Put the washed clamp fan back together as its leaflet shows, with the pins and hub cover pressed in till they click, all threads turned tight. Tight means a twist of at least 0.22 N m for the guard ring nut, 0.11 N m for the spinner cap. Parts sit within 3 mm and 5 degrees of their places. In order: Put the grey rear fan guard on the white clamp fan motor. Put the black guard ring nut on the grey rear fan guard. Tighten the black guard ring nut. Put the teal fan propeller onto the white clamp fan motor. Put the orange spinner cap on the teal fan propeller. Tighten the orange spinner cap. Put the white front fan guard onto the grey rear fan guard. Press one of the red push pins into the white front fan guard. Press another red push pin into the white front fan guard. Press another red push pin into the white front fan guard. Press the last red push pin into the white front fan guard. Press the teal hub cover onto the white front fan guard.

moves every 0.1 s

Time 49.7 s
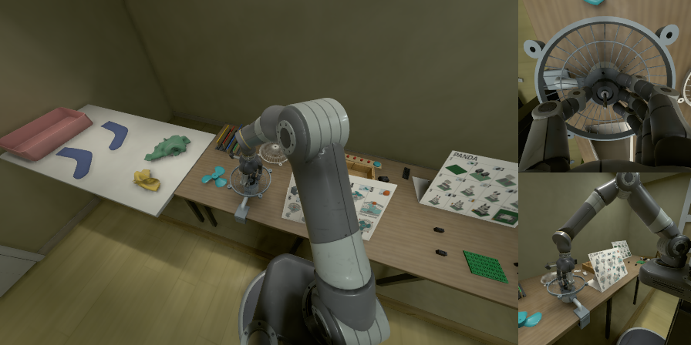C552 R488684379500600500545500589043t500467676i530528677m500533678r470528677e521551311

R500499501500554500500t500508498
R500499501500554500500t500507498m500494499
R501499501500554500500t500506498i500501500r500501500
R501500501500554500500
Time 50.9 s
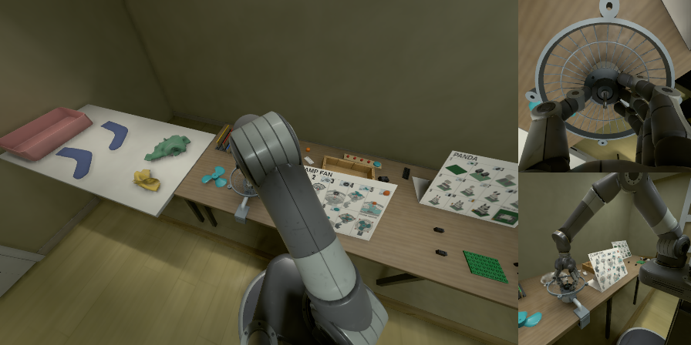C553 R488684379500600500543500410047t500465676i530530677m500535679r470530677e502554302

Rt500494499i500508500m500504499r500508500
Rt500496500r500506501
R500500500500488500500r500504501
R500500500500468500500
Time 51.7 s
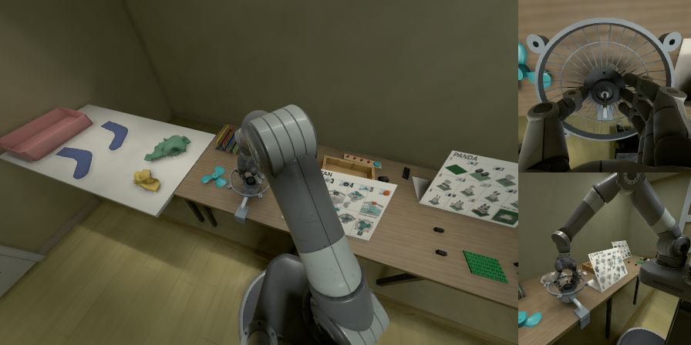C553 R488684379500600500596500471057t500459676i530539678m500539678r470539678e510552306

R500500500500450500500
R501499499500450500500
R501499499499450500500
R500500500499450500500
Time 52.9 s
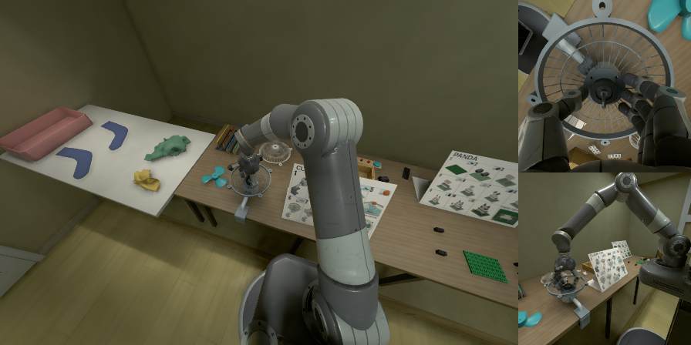C553 R488684379500600500453500588057t500459676i530539678m500539678r470539678e530553315

R501500499500450500500
R500499500500450500500
R500500500500450500500
R500500500500449500500
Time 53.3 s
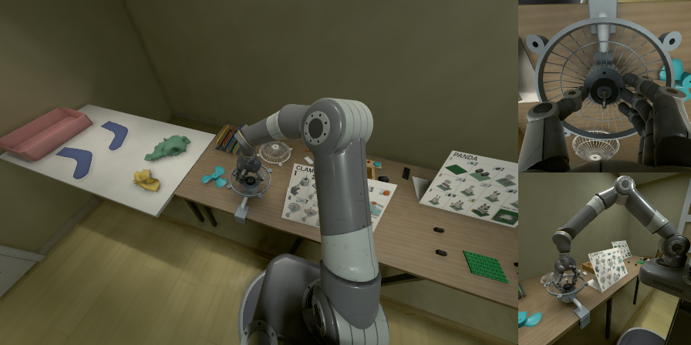C553 R488684379500600501404500530057t500459676i530539678m500539678r470539678e537554318

R500500500499449500500
R500500500499450500500
R500500500500450500500
R501500500500450500500
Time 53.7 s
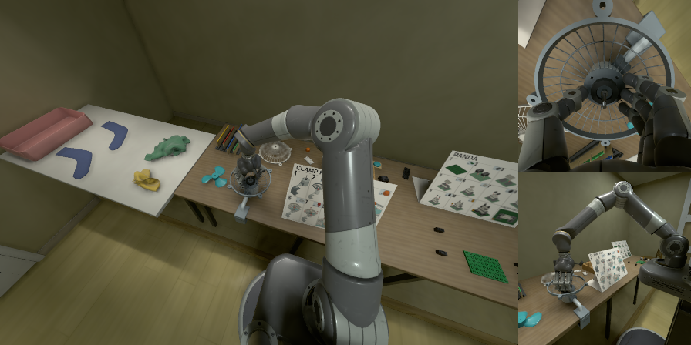C553 R488684379500600500412500453057t500459676i530539678m500539678r470539678e543557320

R500500500500450500500t500505500i500494500m500495500r500495500
R500500500500449500500e515508507
R500501499500473500500t500505500i500494500m500495500r500495500e503501501
R500500500500516500500t500505500i500494500m500495500r500495500
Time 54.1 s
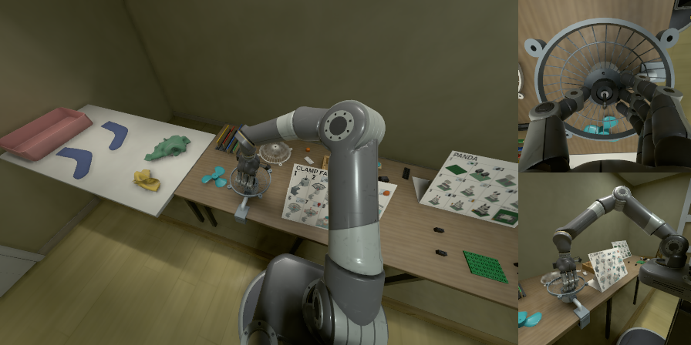C553 R488684379500600500457500410049t500463676i530534678m500535678r470534678e546559322

R499499500500543500500t500501500i500499500m500499500r500499500
R500499500500551500500t500511498i500495499m500495499r500495499
R501500500500552500500t500521493i500491497m500490497r500491497
R500500500500553500500t500526491i500486496m500486496r500486496
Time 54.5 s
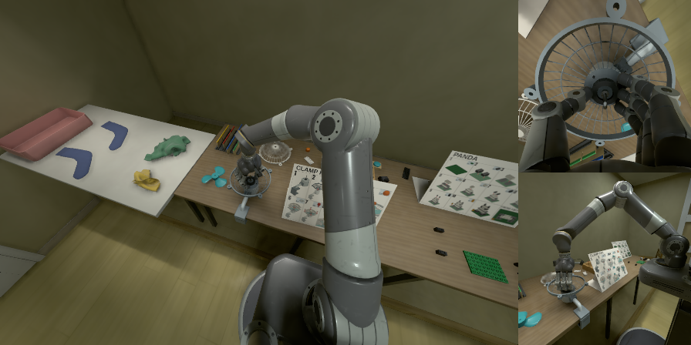C553 R488684379500600500412500452043t500467676i530530678m500533678r470530678e541556320

R499499499500554500500t500520494i500491498r500491498
R498499499501554500500t500515496i500496500m500487498r500496500
R497499500501553500500t500511497i500502501m500489498r500502501
R496499500500553500500t500506499i500504502m500491499r500505502
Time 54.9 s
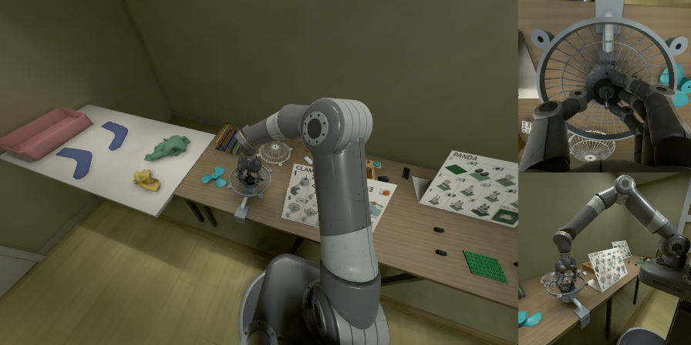C552 R488684379500600500409500542041t500470675i530520676m500534678r470521676e534554317

R497499501500554500500t500504499i500506502m500493499r500506502
R498499501500554500500t500503499i500505501m500494499r500505501
R498499501500554500500t500502499i500504500m500495499r500504500
R499499501500554500500i500503500m500496499r500503500
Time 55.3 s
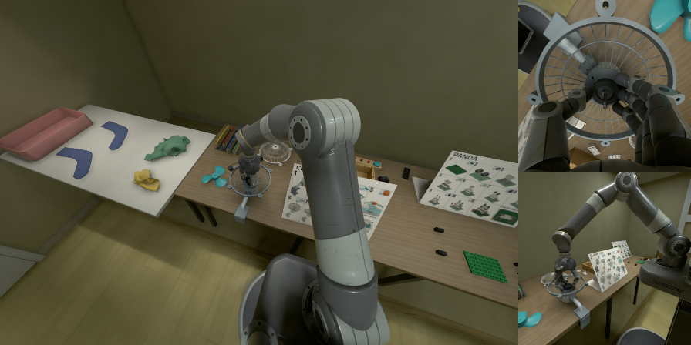C553 R488684379500600500471500596043t500467676i530526677m500533678r470527677e527552314

R499499501501554500500m500495499
R500499501501553500500t500506499i500499500m500494499r500499500
R500499500500554500500t500510498i500498500m500493499r500497500
R500500501500554500500t500512497i500497499m500492498
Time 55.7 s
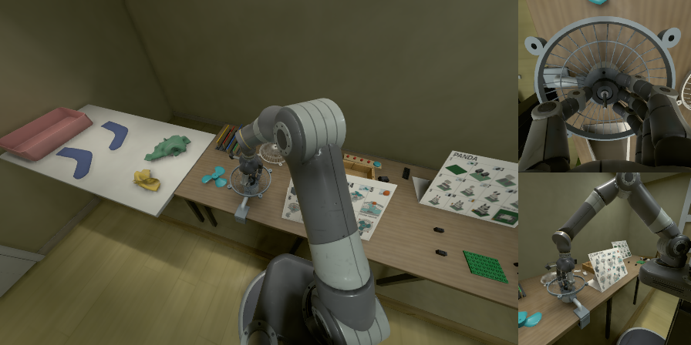C553 R488684379500600500551500586042t500467676i530526677m500532678r470527677e520552310

R500499501500554500500
R501499501500554500500t500508498i500499500m500493499
R501500501500554500500t500506499i500501501m500494499r500501500
R501499501501553499500t500504499i500502501m500495499r500502500
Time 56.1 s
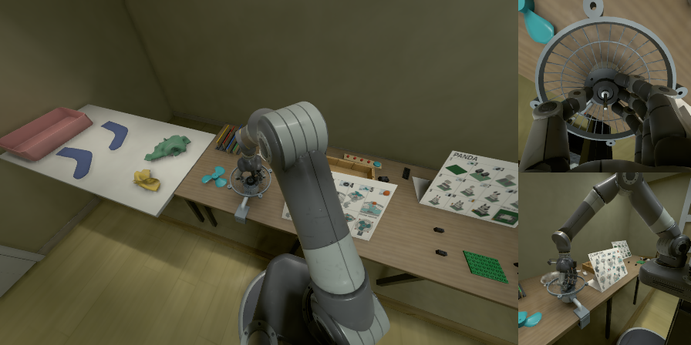C553 R488684379500600500596501529042t500468676i530525677m500533678r470525677e512552307

R501499500500553499500t500503499
R501500500500554500500t500503499i500502500m500496499r500502500
R501500500500554500500t500502499
R501500500500554500500t500503499m500495499r500501501
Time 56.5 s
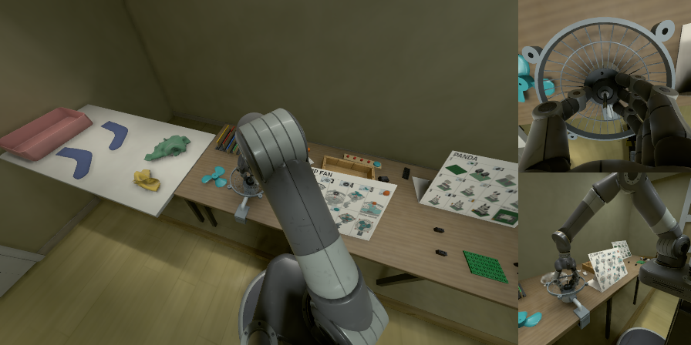C553 R488684379500600500580500440043t500467676i530527677m500533678r470528677e504554303

R501500500500554499500t500503499m500497499
R501500500500553499500t500501500i500499500m500499500r500499500
R500500500500545500500t500499500i500501500m500501500r500500499
R500500499500524500500t500497500i500502500m500503500r500502499
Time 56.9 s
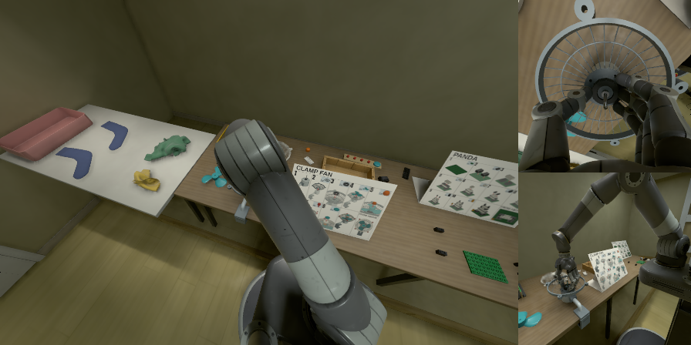C553 R488684379500600500522500402044t500467676i530527677m500534679r470528678e495557300

Rt500496500i500504500m500504500r500504500
Rt500493500i500509500m500506500r500508500
Rt500493500i500509501m500504500r500509501
Rt500496500i500508501m500502500
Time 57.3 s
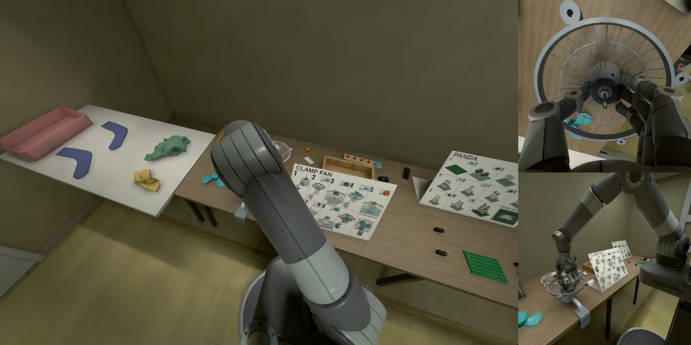C553 R488684379500600500509500400055t500461676i530535678m500539679r470534677e494557299

R500499500500486500500
R500499500500464500500i500502500r500502500
R501500500500451500500
R501500500500447500500
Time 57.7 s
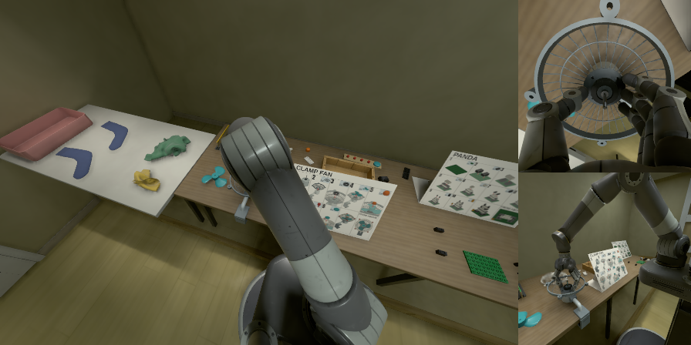C553 R488684379500600500544500410057t500459676i530539678m500539679r470538678e499555301

R500499500500447500500
R500500500500447500500
R500500500500447500500
R500499500500448500500
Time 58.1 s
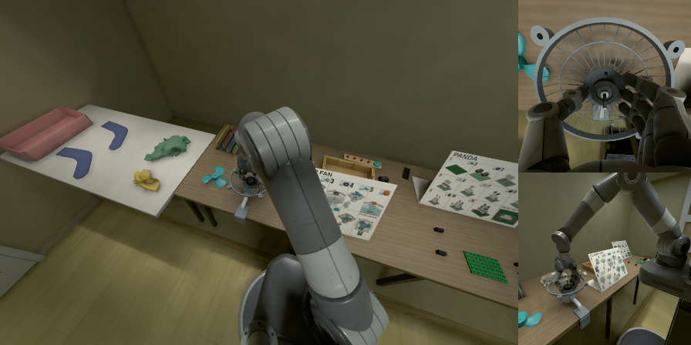C553 R488684379501600500596499471057t500459676i530539678m500539679r470539678e507553305

R500500500500448500500
R500500500499448501500
R500500500499448500500
R501499500500448500500
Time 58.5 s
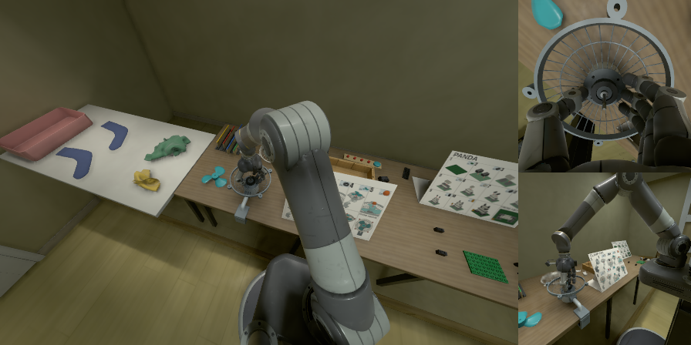C553 R488684379501600500581499558057t500459676i530539678m500539679r470539678e515552308

R500499499500447500500
R500500500500447500500
R500500500499448500500
R501500500499448500500
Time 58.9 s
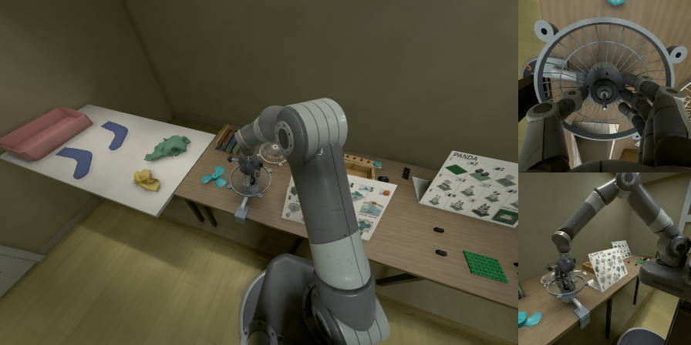C553 R488684379501600500512500599057t500459676i530539678m500539679r470539678e522552311

R501500500500448500500
R500500499500448500500
R500500500499448500500
R500500500499447500500
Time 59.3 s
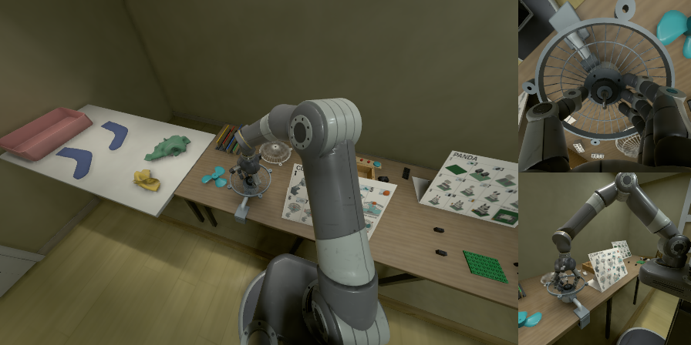C552 R488684379500600500436500577057t500459676i530539678m500539679r470539678e530553315

R501500500500447500500
R501500500500448500500
R500500500500448500500
R500500500500448500500
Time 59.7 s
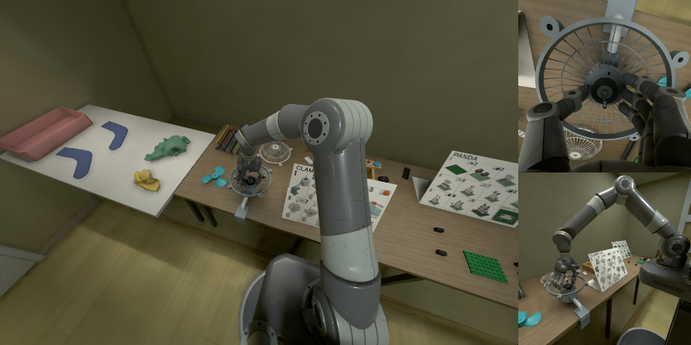C553 R488684379500600500400500506057t500459676i530539678m500539679r470539678e536554318

R500500500500448500500
R500500500500447500500t500501500i500499500m500498500
R500500500500448500500t500505500i500495500m500494500r500495500
R500500500500448500500
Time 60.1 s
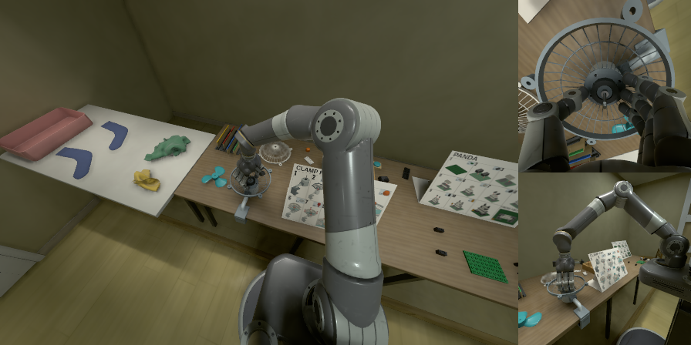C553 R488684379500600501427500431054t500460676i530538678m500538679r470538678e543557320

R500500500500475500500t500505500i500495500m500494499
R500500500500519500500t500505500i500495500m500494500r500495500
R500500500500545500500t500505500i500495500r500495500
R500499500500552500500t500501500i500499500m500499500r500501500
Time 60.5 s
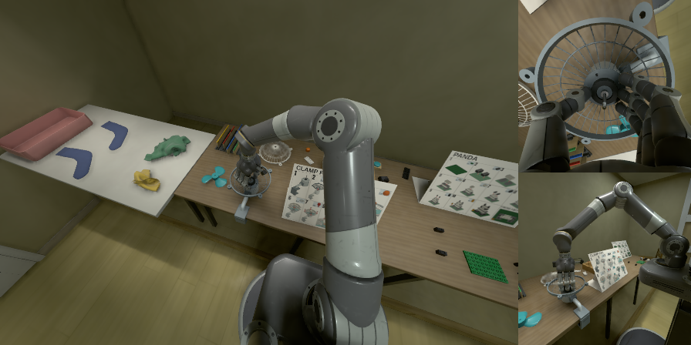C552 R488684379500600500421500439045t500465676i530531678m500533679r470532678e542557320

R500500500500553500500t500509497i500496498m500495498r500498499
R500500500500553500500t500518494i500493497m500490496r500494498
R500499500500553500500t500520494i500491498m500488497r500491498
R499499500500554500500i500493499m500486497r500492499
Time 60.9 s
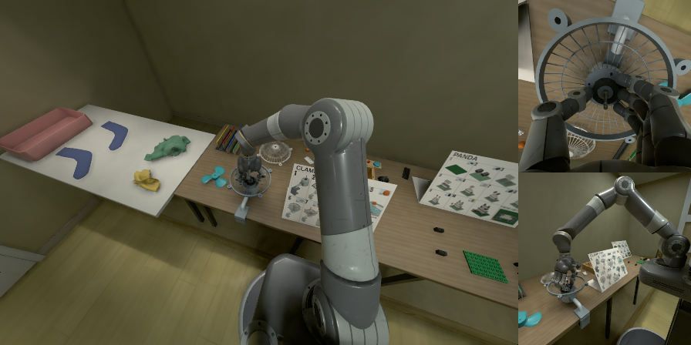C553 R488684379500600500401500516042t500469675i530525676m500534678r470527676e535554317

R498499500500554500500m500485497
R498499501500554500500t500514496m500487497r500498500
R497499501501553500500t500510498i500502501m500488498r500502501
R498499501501553500500t500507498i500503501m500490498r500504501
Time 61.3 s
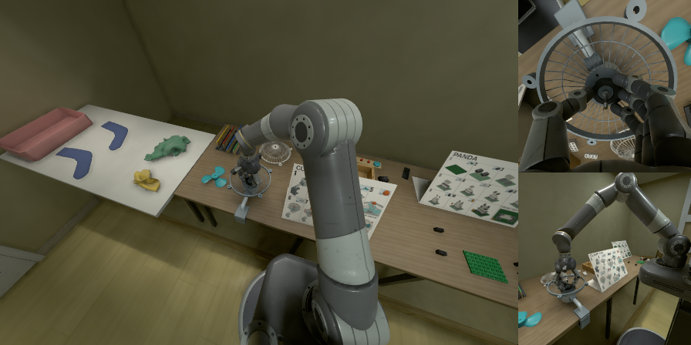C552 R488684379501600500446500584042t500469675i530521676m500534678r470523676e528553314

R498499501501554500500t500506499i500504501m500492498r500504501
R499499502501554500500t500504499i500504501m500493499r500504501
R500499501501554501500
R500500501500554501500m500492498
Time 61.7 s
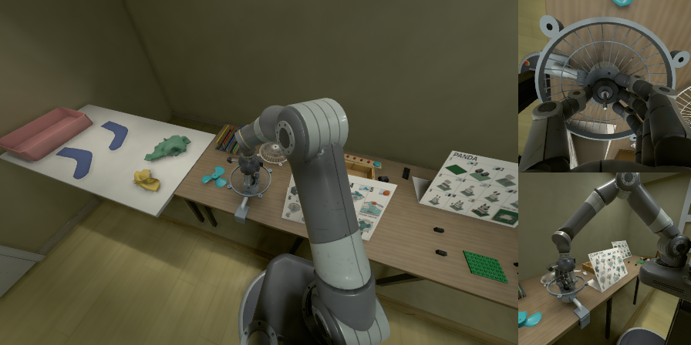C552 R488684379500600500516500599043t500467676i530525677m500533679r470527677e521552311

R500500501500554500500t500506499
R500500501500554499500
R500500500500554500500t500508499
R501500500501554500500t500508498
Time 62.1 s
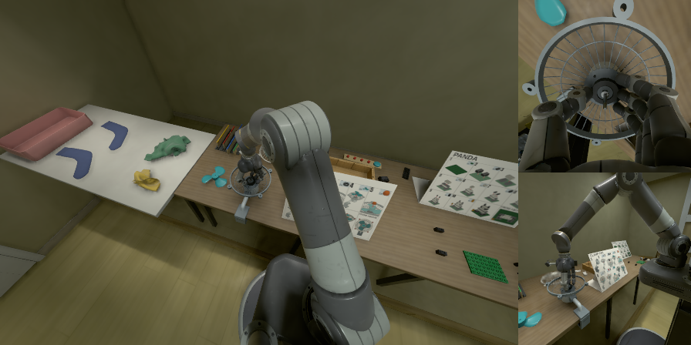C553 R488684379500600500589500545043t500467676i530526677m500533678r470528677e514552308

R501500500501553499500t500507498r500499500
R501500500500553499500t500506498m500493499
R501500500500554500500t500506499r500501500
R501500500500554500500t500505499r500501500
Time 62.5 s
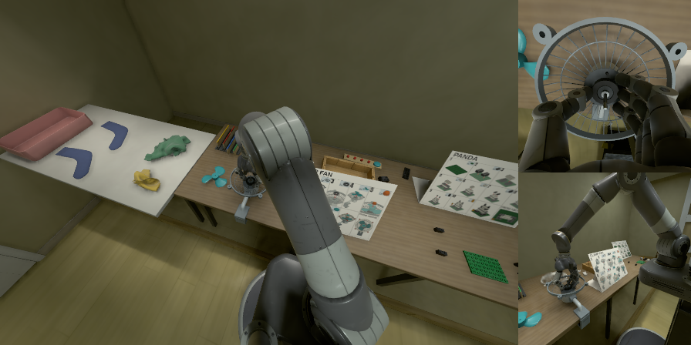C553 R488684379500600500593500464043t500467676i530526677m500533679r470527677e505553304

R501499500500554500500e484505493
R501500500500554499500
R501500500500553499500t500503499m500496499
R500500499500553500500t500501500m500499500
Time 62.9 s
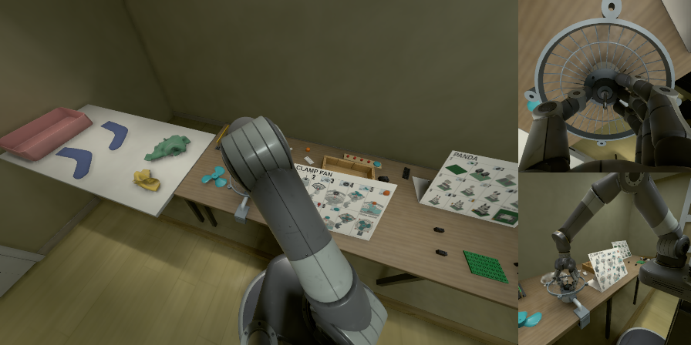C553 R488684379500600500545500411043t500467676i530526677m500533679r470528678e497556301

R500500500500543500500t500498500i500501500m500501500r500501500
R500500500500522500500t500497500i500503500m500503500r500503500
Rt500496500i500505500m500504500r500505500
Rt500493500i500510500m500507499r500508500
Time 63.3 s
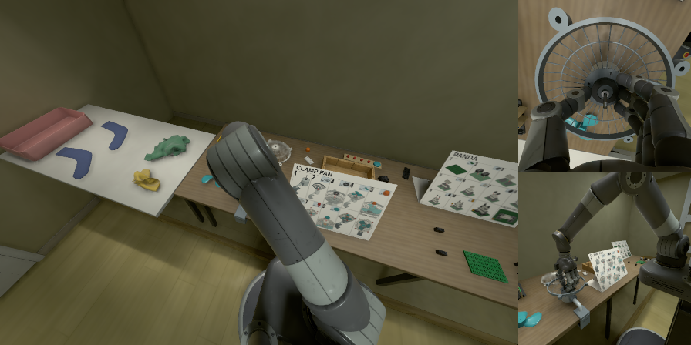C553 R488684379500600500496500400048t500464676i530529677m500536679r470531678e493558299

Ri500509500m500504499r500508500
Ri500507501
R500500499500485500500t500498500m500499500
R500500499500463500500m500499500
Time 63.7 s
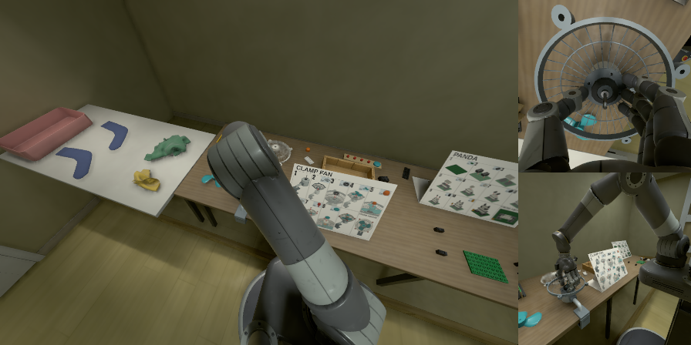C553 R488684379500600500506500400057t500459676i530538678m500540678r470538678e494557299

R501499500500450500500i500501500
R501499500500447500500
R500499500500446500500
R500500500500446500500
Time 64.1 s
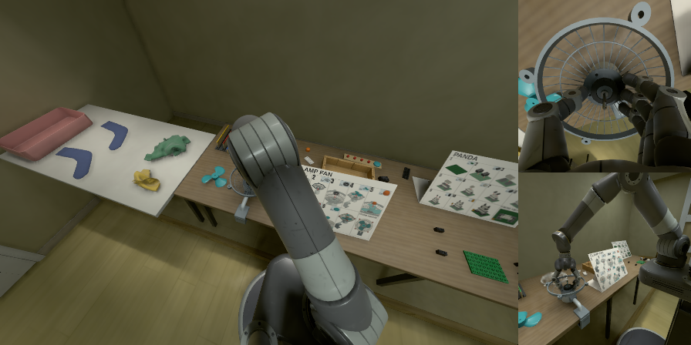C553 R488684379500600500576500435057t500459676i530539678m500539678r470539678e502554302

R500500500500447500500
R500499500500447500500
R500499500500447500500
R500500500500447500500
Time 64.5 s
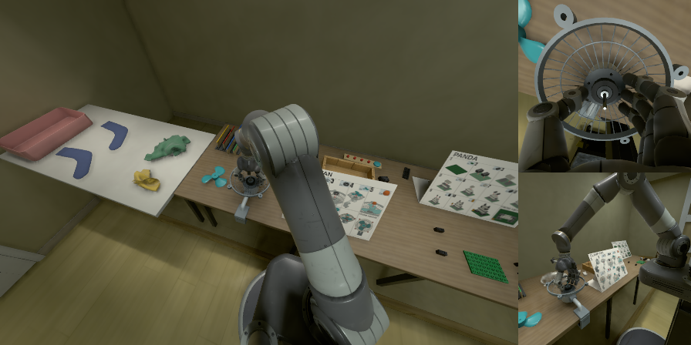C553 R488684379500600501600500502057t500459676i530539678m500539678r470539678e510552306

R500500500499447500500
R500500500499447500500
R501500500500446500500
R501500499500446500500
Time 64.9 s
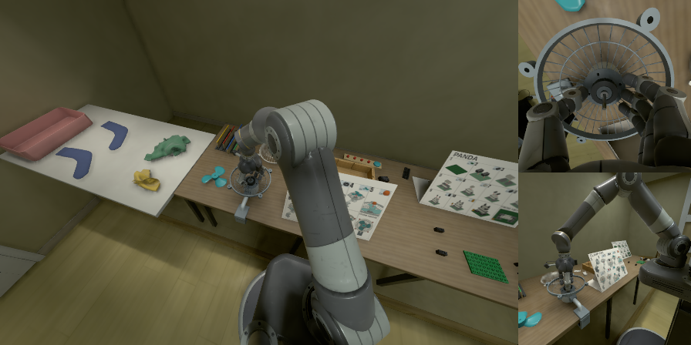C553 R488684379501600501558499582057t500459676i530539678m500539678r470539678e518552309

R500499499499447500500
R500500500499447500500
R500500501499447500500
R501500500500447500500
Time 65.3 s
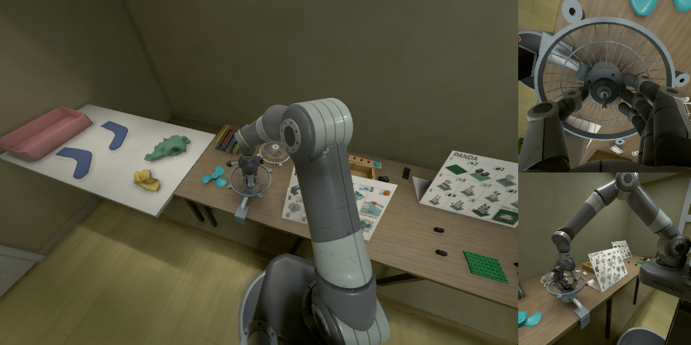C553 R488684379501600500479500598057t500459676i530539678m500539678r470539678e525552313

R500500500500446501500
R500500499499447500500
R500500500500447500500
R500500500500447500500
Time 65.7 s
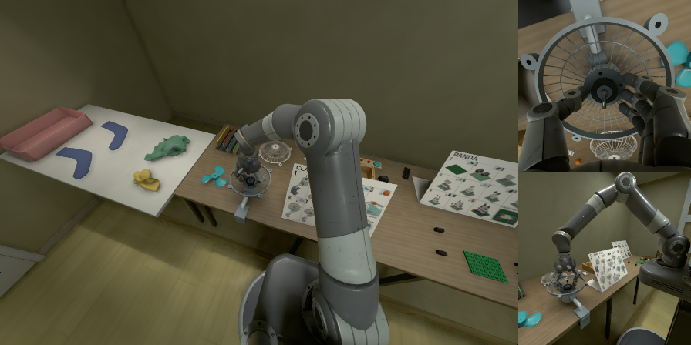C553 R488684379500600500419500559057t500459676i530539678m500539678r470539678e532553316

R501500500500446500500
R500500500500446500500
R500500500500447500500
R500500500499449500500
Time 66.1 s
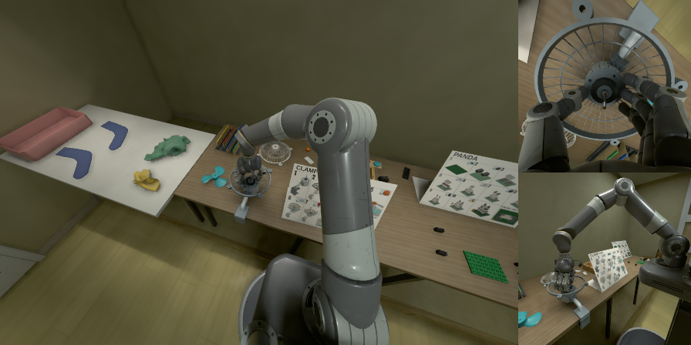C553 R488684379500600501405500469057t500459676i530539678m500539678r470539678e539555319

R500500500500449500500t500505500i500495500m500495500r500496501
R500500500500449500500
R500500499500469500500t500505500i500495500m500495500r500495500
R500500500500511500500t500506500i500495500m500495500r500494500
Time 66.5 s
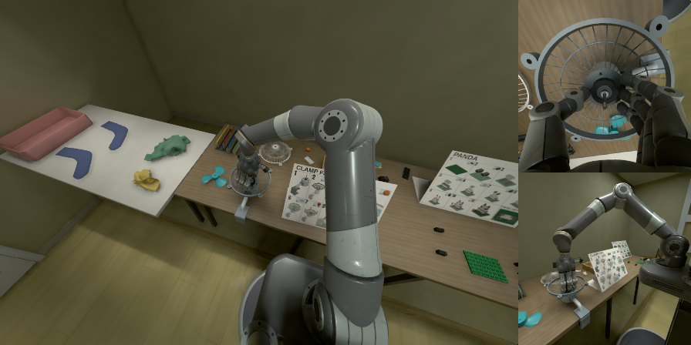C553 R488684379500600500444500417049t500463676i530534678m500535678r470535678e544558321

R500500500500542500500t500505500i500495500m500495500r500494500
R500499500500551500500t500504499i500498500m500498500r500498500
R500500500500552500500t500511497i500495499m500494499r500496499e489495495
R500500500500552500500t500519494i500492498m500490497r500492497
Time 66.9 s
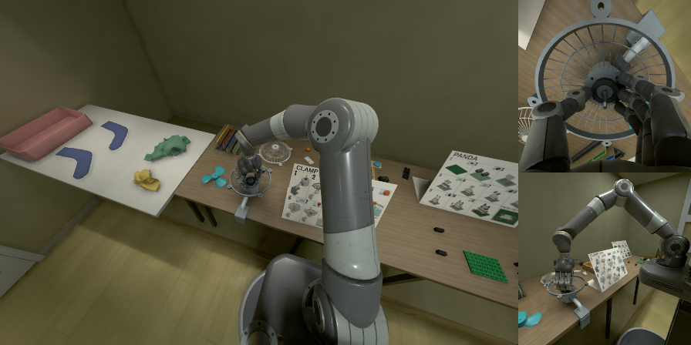C553 R488684379500600500404500474044t500466676i530530678m500533678r470530678e539556319

R500499500500552500500r500493498
R499500500500551500500t500515496i500494499m500488497r500494499
R498500500500551500500t500510498i500498500m500489498r500498500
R497501500500551500500t500505500i500502501m500492499r500502501
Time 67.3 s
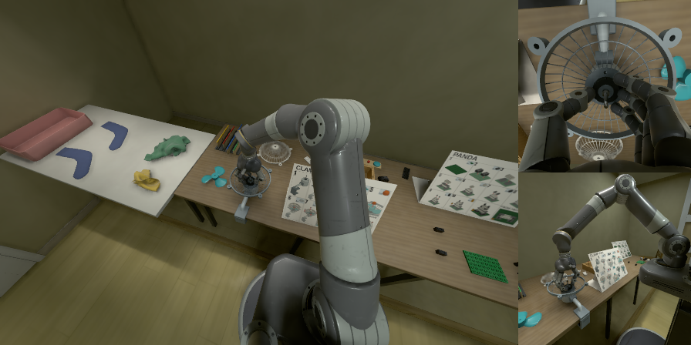C552 R488684379500600500414500551039t500471675i530522676m500533678r470523676e533554316

R498501500501552500500t500501500i500505501m500494499r500505501
R498501500501552500500
R499502500500551501500t500502500m500496499r500503501
R500502500500551501500t500501500i500502501r500502501
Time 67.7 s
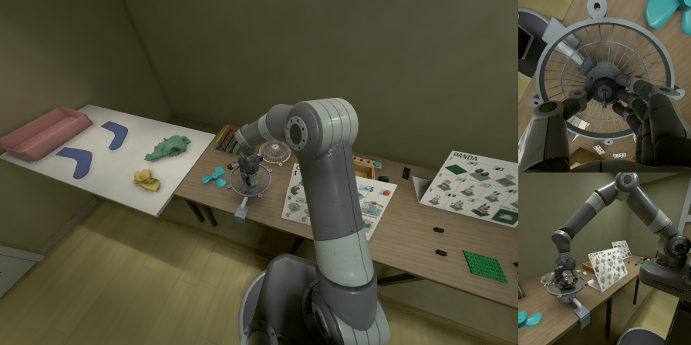C552 R488684379500600500476500597039t500469676i530527677m500532678r470527677e526552313

R500502500500552500500
R500502500501552500500t500501500m500497500
R500502500501551500500i500501500m500498500r500501500
R500501500500551500500
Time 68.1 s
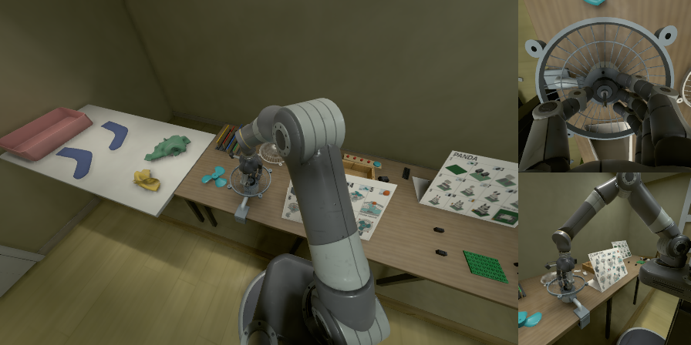C552 R488684379500600500553500585040t500468676i530528678m500532678r470528678e519551310

R500502500500552500500
R500502500500552500500i500501500
R500501500500551499500t500501500
R500502500500551499500m500497499
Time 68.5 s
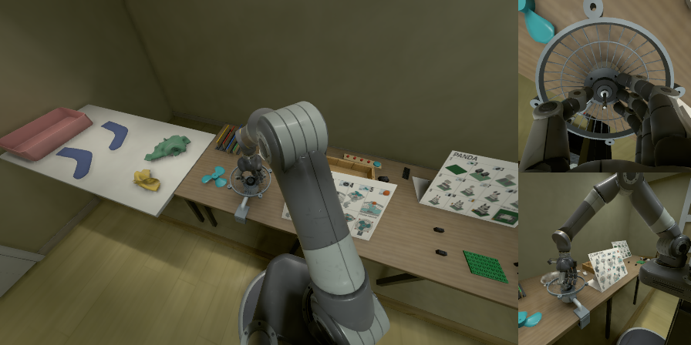C552 R488684379500600500598500521040t500468676i530529678m500532678r470529678e512552307

R500502500500551500500m500496499
R501501500500552500500i500499500
R501501500500552499500t500502500
R500501500500551499500r500499500
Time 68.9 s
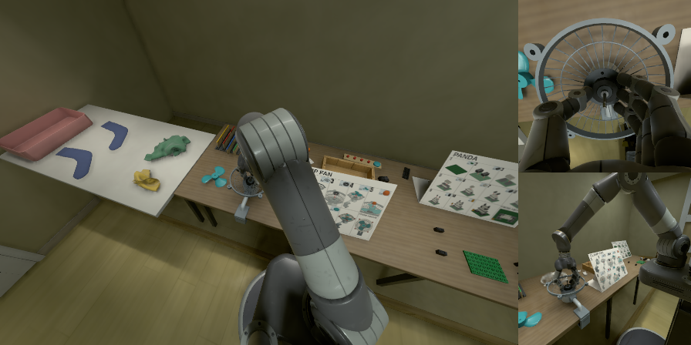C553 R488684379500600500588500452040t500468676i530529678m500532678r470529678e504554303

R500501500500551500500t500501500m500498500
R501502500500551500500t500499500i500501500m500499500r500501500
R500501499500531499500t500498500i500502500m500501500r500502500
R500501499500490499500t500497500i500504500m500503500r500504500
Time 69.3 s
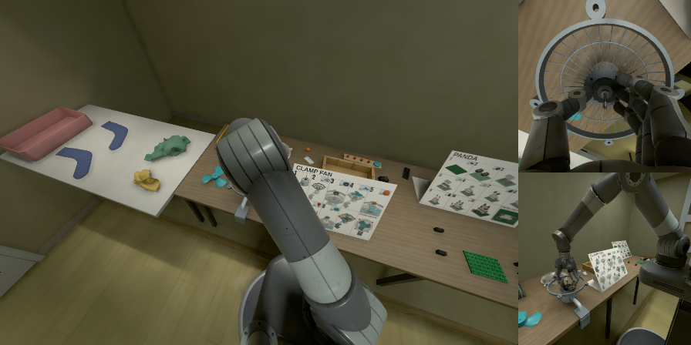C552 R488684379500600500532500405041t500468676i530529678m500532678r470529678e496556300

R498502498500469500500t500496500i500505500m500504500r500505500
R495503496500480500500t500494500i500506500m500505500r500506500
R492503495500494500500m500502500
Rt500497500
